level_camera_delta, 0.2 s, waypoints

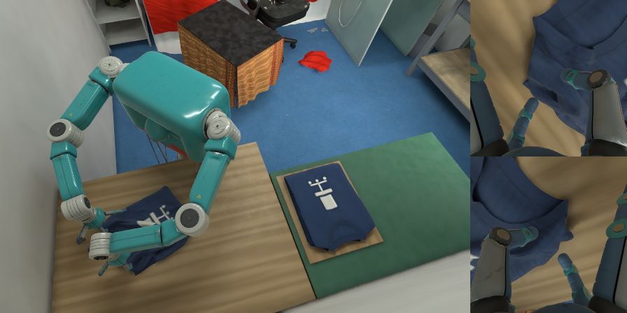R -531 1062 299, -1 100 0, -59 -1 81, 39, tips 0 -26 123, 95 0 109, 0 27 123, -96 0 109. L -411 1063 172, 0 100 0, -58 0 81, 44, tips 0 29 123, 96 0 108, 0 -28 123, -93 0 111. Base. Camera 1132, 0 86 50, 100 0 0

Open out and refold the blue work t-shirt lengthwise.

R505509497500499501501t500500500i501500499m500500500r500500500 L495510502500500500501t500500500i500500500m500499500r497500497 B500500500
